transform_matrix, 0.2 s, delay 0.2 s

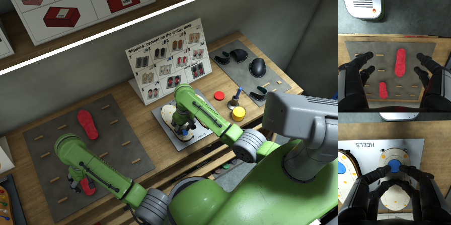R 514 -55 49, 0 0 -100, 0 100 0, 16, tips 19 -15 146, 18 17 146, -18 7 146, -18 -5 146. L 441 394 182, 0 -1 -100, 0 100 -1, 95, tips 19 56 147, 18 -55 147, -18 -56 146, -18 56 147. Base. Camera -23 330 1192, 47 -27 -84, -51 -86 0
right matrix: -1.000 -0.004 0.001 0.514 -0.004 1.000 -0.003 -0.055 -0.001 -0.003 -1.000 0.049; gripper: 0.016; thumb: 0.019 -0.015 0.146; index: 0.018 0.017 0.146; middle: -0.018 0.007 0.146; ring: -0.018 -0.005 0.146
left matrix: -1.000 0.005 -0.001 0.441 0.005 1.000 -0.006 0.394 0.001 -0.006 -1.000 0.182; gripper: 0.095; thumb: 0.019 0.056 0.147; index: 0.018 -0.055 0.147; middle: -0.018 -0.056 0.146; ring: -0.018 0.056 0.147
base: 0.000 0.000 0.000

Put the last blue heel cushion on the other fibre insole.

right matrix: -1.000 -0.005 0.001 0.514 -0.005 1.000 -0.002 -0.055 -0.001 -0.002 -1.000 0.043; gripper: 0.001; thumb: 0.019 -0.012 0.145; index: 0.018 0.013 0.144; middle: -0.018 0.002 0.144; ring: -0.018 -0.001 0.144
left gripper: 0.096; thumb: 0.019 0.056 0.146; index: 0.018 -0.057 0.147; middle: -0.018 -0.057 0.146
